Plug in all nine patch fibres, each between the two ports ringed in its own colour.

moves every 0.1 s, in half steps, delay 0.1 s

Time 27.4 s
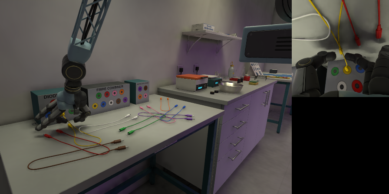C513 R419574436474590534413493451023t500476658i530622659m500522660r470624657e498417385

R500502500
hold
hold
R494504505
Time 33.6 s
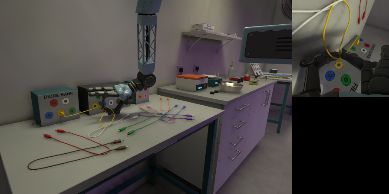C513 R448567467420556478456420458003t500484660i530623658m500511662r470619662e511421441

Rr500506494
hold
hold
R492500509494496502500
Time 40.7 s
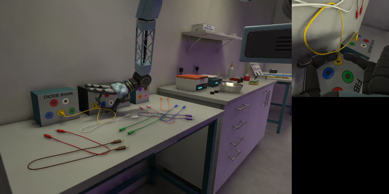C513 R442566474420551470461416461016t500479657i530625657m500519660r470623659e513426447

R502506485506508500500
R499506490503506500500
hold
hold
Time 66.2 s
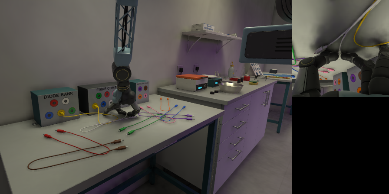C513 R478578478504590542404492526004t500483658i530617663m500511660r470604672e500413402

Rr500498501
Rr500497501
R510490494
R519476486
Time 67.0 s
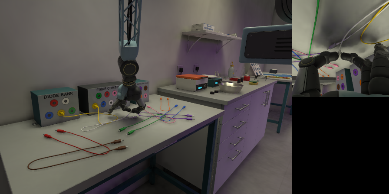C513 R485570471499590543403488522004t500483658i530606671m500511660r470594677e502406393

R535468470503470524500t500512493i500494503m500482489r500497501e502498421
R521474484501466528500t500514491m500479486r500501500e500500470
R512478495501462531500t500516489m500476483r500503499e500498524
R502482506497460532500t500518488i500497501m500473480r500503499e498500568
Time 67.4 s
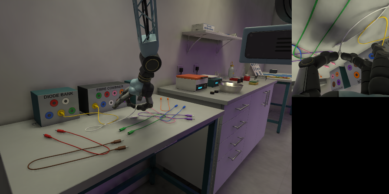C513 R491564465472587541404470499004t500483658i530600674m500511660r470591678e503404377

R490486519493458535500t500520486i500497501m500470477r500503499e495512597
R480490528491456535500t500522484m500468474e494530614
R471496539488456535500i500497501e494548623
R462498547485456534500t500523484m500466474e500556636
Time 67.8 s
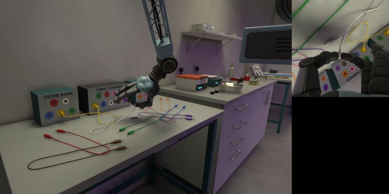C513 R487560468442578525419448473004t500483658i530597675m500511660r470594677e502406393

R454504557481456533500e510560648
R449508563478456533500e519568651
R447512567480460528500e522574637
R445516567480466523500e525576619
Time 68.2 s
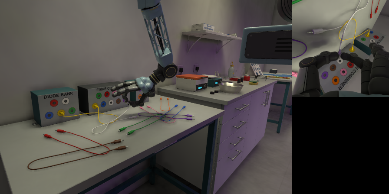C513 R477561479423564495443428459004t500483659i530595676m500511661r470594677e503418420

R450516558486476515500
R462518547492488507500
R474514531
R482510519
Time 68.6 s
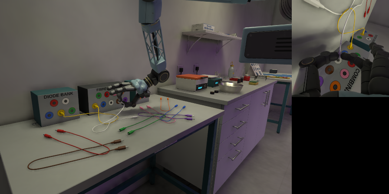C513 R467564489420556478456421458004t500483659i530595676m500511661r470594677e507430438

R492506509t500521485i500499500m500469476r500499500
Rt500518488i500496502m500473481r500497501
R498500501t500515490i500493503m500478485r500494502
Rt500512493i500496502m500482489r500496501
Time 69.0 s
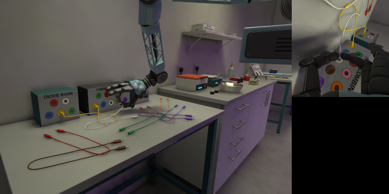C513 R466565491420556478456420458004t500483659i530593677m500511661r470593677e507432439

Rt500512492i500500499r500499500
Ri500503499r500503499
Ri500511495r500511496
Ri500520490r500520490
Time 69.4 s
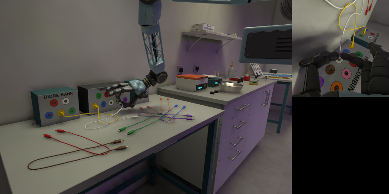C513 R466565491420556479456420458004t500483659i530592677m500511661r470591677e507432439

Ri500521488r500521488
Ri500520487r500520487
Ri500517487r500518487
Ri500513490r500513490
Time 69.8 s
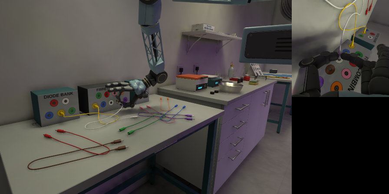C513 R466565491420556479456421458004t500483659i530615665m500511661r470615665e507432439

Ri500509493r500509493
hold
hold
hold
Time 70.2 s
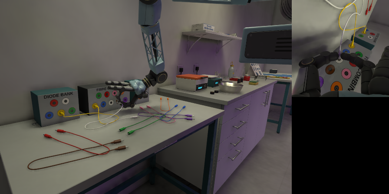C513 R466565491420556479456421458004t500483659i530626655m500511661r470626656e507432439

R492506499497502503500
R484510500494504505500
R479512503492506507500
R480510507494506505500
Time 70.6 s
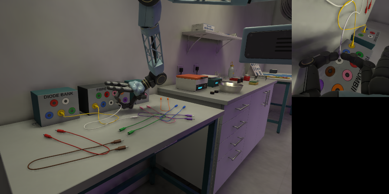C513 R463566491418553479457418461004t500483659i530626656m500511661r470626655e507434440

R484506509
R488502511498502501500
R489500509
R489500509
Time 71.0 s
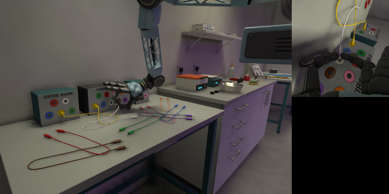C513 R460567493417551479458417465004t500483659i530626656m500511661r470626655e508436442

R489500509
R492500509
R495498507
hold
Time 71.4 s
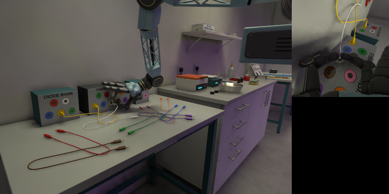C513 R458567495417551479458417465004t500483659i530626656m500511661r470626655e508437443

hold
hold
R503500497
R508500491e495502491
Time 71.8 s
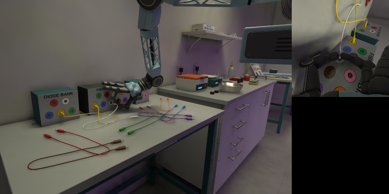C513 R458567495417551479458417465004t500483659i530626656m500511661r470626655e508437443

R511500488
R511500488
R511500491
R511500491
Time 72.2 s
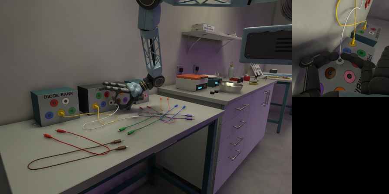C513 R460567493417551479458417464004t500483659i530626656m500511661r470626655e508437442

hold
hold
hold
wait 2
R498500504503496503500
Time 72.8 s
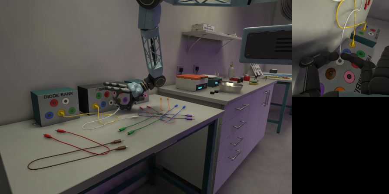C513 R461567491417551479458417465004t500483659i530626656m500511661r470626655e508436442

R495498507507492505500
R494498508507492505500
R491498508
R491500508
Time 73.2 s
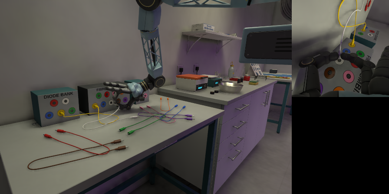C513 R460567492416550478461417460004t500483659i530626656m500511661r470626655e508438442

R489500509
R489500509
R491500508
R494500505
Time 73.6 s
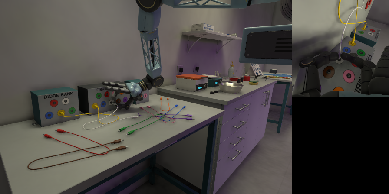C513 R458567494416550477462417460004t500483659i530626656m500511661r470626655e508438443

hold
hold
hold
hold
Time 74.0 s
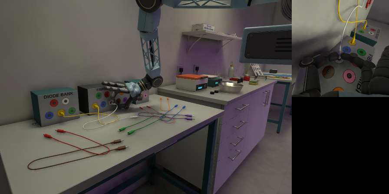C513 R458567495416550477462417460004t500483659i530626656m500511661r470626655e508439444

R498500501499500498500
R497500503497500497500
R492498507
R492498509
R494500508
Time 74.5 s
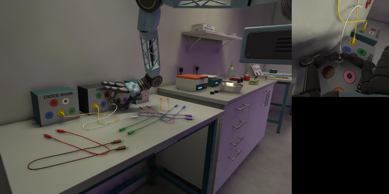C513 R457567495417550477461417461004t500483659i530626656m500511661r470626655e508439444

hold
hold
Rt500509495m500486492
R498502501500498500500t500503498m500495497
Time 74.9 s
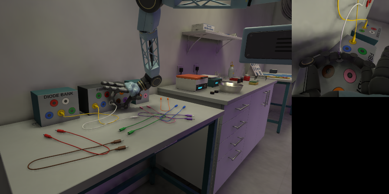C513 R456567496417550477461417461004t500483659i530626656m500511661r470626655e508439444

R500502500t500499500m500501500
hold
Rt500498500m500501500
R502500499t500498500m500502500
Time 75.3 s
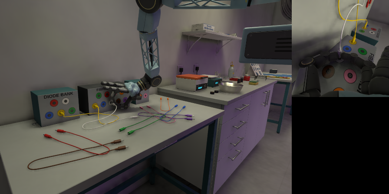C513 R456567496417550476461417460005t500483658i530626656m500511661r470626655e508439444

R503500497t500496500m500504500
R502498496500502500500t500496500m500506500
R506496492500504500500t500498500i500499501m500505499r500499501
R509496489499504498500t500501500m500503499
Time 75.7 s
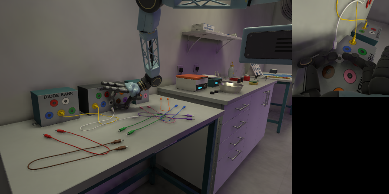C513 R457567496417550476461417460011t500480658i530626656m500515661r470626655e508439444

Rm500501499
Rm500500499r500499501
R500500500
hold
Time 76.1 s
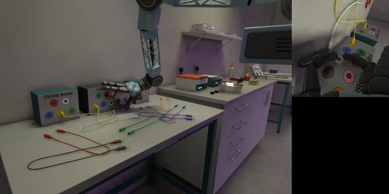C513 R458567494417551478459417462013t500481658i530625656m500517660r470625656e508437443

Rt500498499m500502500
Rt500495499m500505500
R502502499t500492499m500508500
R506498500t500493500
R511494504m500504500
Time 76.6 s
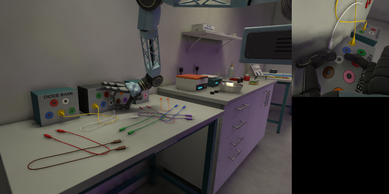C513 R458567494417551478460417462020t500477657i530625656m500521660r470625657e508437443

R518486508
R528482507
R537474497e504482502
R542470481500498500500e501472492
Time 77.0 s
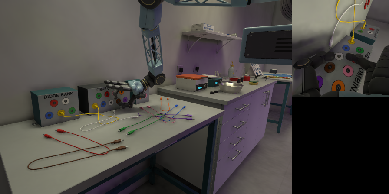C513 R463564495417551478459417462029t500473658i530625656m500525660r470625657e509435444

R544472462505496496500e493464474
R541480450511494491500e485458452
R532492448520490480500
R516500454530484471500
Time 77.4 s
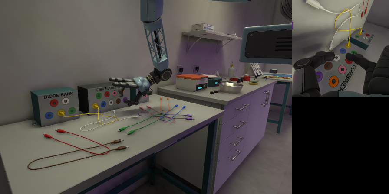C513 R471559489419554478458420458029t500472658i530625656m500525660r470625657e508428439

R495510470541480464500
R475516487548480461500e459490366
R459522504551480461500e459510360
R445526519554478461500
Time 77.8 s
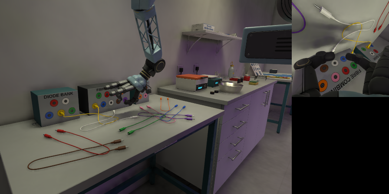C513 R470562483439578489449450430029t500472658i530625656m500525660r470625657e500423416

R441530530550480466500
R444532533546484473500
R457536527532490482500
R469538519519494491500
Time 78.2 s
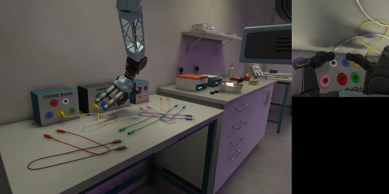C513 R461568488457590507452483414029t500472658i530625657m500525660r470625657e495431395

R484532512e493538492
R494522505e496526495
R498512501
hold
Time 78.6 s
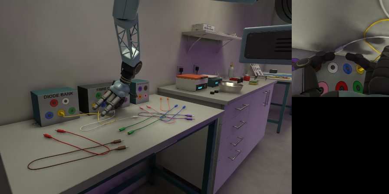C513 R457575491460591513454492412029t500472658i530625657m500525660r470625657e493438392

hold
hold
R503504500501506502500
R507510502503512500500
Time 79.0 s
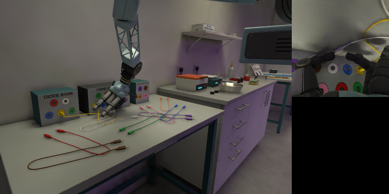C513 R457575491460590514453492412029t500472658i530625657m500525660r470625657e493439392

R507516502
R501516502
R501512502
R500508500
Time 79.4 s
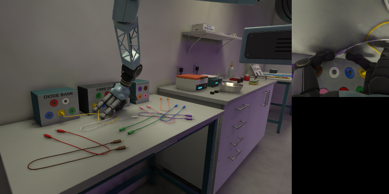C513 R458578492460590517449493414029t500472658i530625657m500525660r470625657e493441392

hold
R500504500
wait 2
Rt500502501m500498500
R500502500498500501500t500506500m500495500
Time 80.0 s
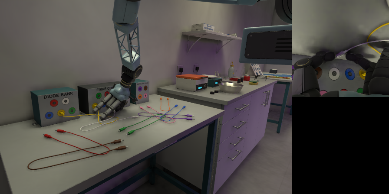C513 R458579492460590517449493414029t500473657i530625657m500525660r470625657e493441392

hold
Rt500504500m500495500
Rt500503501m500495500
Rm500495500
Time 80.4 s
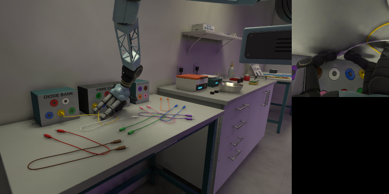C513 R458579492460590516449493414019t500478657i530625657m500520660r470625657e493441392

Rt500503500m500495500
R500502500t500503500m500495500
Rt500504500m500495500
Rt500503498i500499501m500494497r500499501
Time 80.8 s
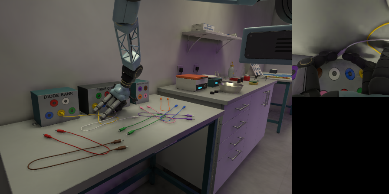C513 R458579492460590516449493414011t500480658i530625657m500515660r470625657e493441392

Rt500512494i500496503m500481489r500496503
Rt500519488i500492507m500471479r500492506
Rt500521487i500492507m500470477r500492507
Rt500522486i500492506m500469477r500492506
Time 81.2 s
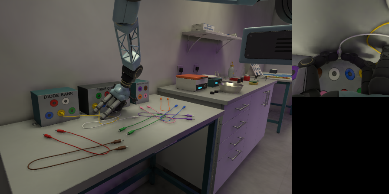C513 R458579492460590516449493414005t500482658i530622660m500511659r470620661e493441392

Ri500492506r500492506
R501502502t500523485i500491507m500468476r500492506
R502490496i500492506r500492505
R501472489m500467474r500492505
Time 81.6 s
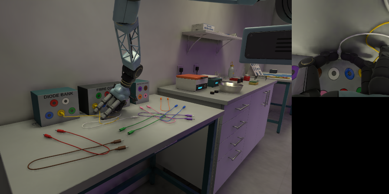C513 R458578491460590515449492414004t500483658i530618663m500511660r470615665e493441393

R492450467497502500500t500523484i500492506r500492505
R483434441491504505500i500492505m500466474r500492505e508436458
R473432420482506510500t500522486i500492505m500469477r500492505e514424461
R465436411475510514500t500520487i500496502m500471479r500492505e518422479
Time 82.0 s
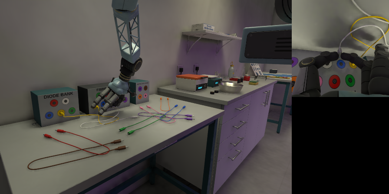C513 R455568482458590513448487416004t500483659i530608670m500511660r470605671e494432387

R457442412468512518500t500522485i500496502m500469476r500492504e520426496
R452446415465512520500t500523483i500496502m500466472r500495502e518438505
R446454417464512523500i500495502
R440462420464512526500i500496502r500497501
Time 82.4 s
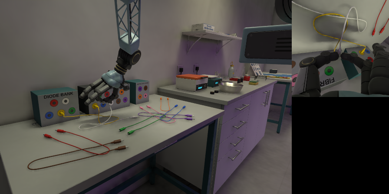C513 R446556464446584498444463426004t500484659i530602673m500511661r470596676e497417384

R435468426461512529500i500496502
R432474435460512533500i500496502e505494539
R434486452462512533500e497514542
R436496466467512532500e493530546
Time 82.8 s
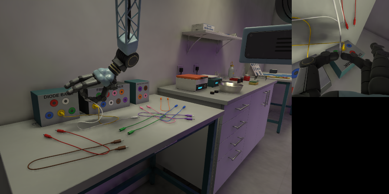C513 R434550450432571485448437442004t500484659i530598675m500511661r470595676e500411389

R446506487476508524500
R459514502485504513500
R471512509
R484510512i500498500m500467473
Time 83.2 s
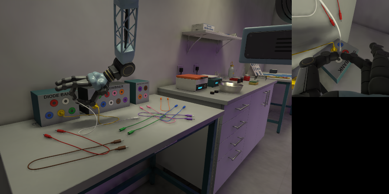C513 R421550446420556478456420458004t500484659i530596676m500511661r470594676e498417397

Rt500521485i500498501m500469476
R498502504t500518488i500496502m500473481r500496502
R500500500t500514491i500494502m500478486r500494503
Rt500512492i500496501m500482489r500496502
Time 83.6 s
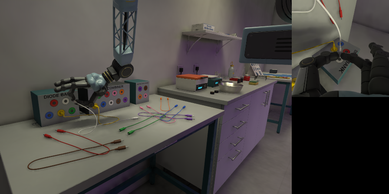C513 R420551447420555478456420458004t500484659i530593677m500511661r470593677e498419399

Ri500499500r500500499
Ri500503499r500503498
hold
Ri500503499r500503499
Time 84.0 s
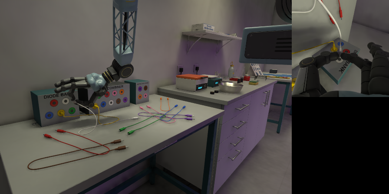C513 R420551447420555478456420458004t500484659i530591678m500511661r470591678e498419399

R500500500
R491504502503502503500
R481508503504502505500
R473512505504502505500
R470510511504502505500
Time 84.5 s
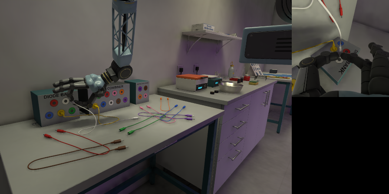C513 R417553447419554479458420457004t500484659i530593677m500511661r470594677e497421398

R475506514
R481502514
R488500513e497512503
R489500512
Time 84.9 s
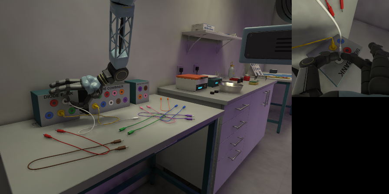C513 R412554450418553481459420457004t500484659i530593677m500511661r470594677e497424400

R491500511
R491498511
R494498508
hold
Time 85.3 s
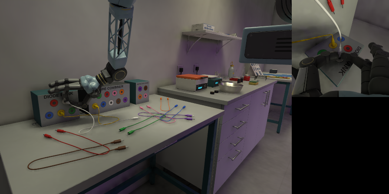C513 R410554452418553481459420457004t500484659i530593677m500511661r470594677e496426400

hold
hold
hold
hold
R500498503495496497500
